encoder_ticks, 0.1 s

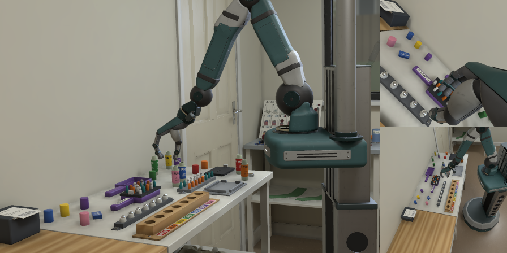R joints 15 15 141 -15 1, 477 -95 177, 5 -1 -100, 96 -27 5, 37, tips 15 21 124, 21 73 125, 4 73 125. Torso joints 736. Base. Camera 245 1611 487, 9 -99 -12, -100 -8 -4
2218,2218,3648,1875,2056,37,15,21,124,21,73,125,4,73,125,736,0,0,2048

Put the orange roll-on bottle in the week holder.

2312,2205,3670,1861,2050,37,15,21,124,21,73,125,4,73,125,736,0,0,2048
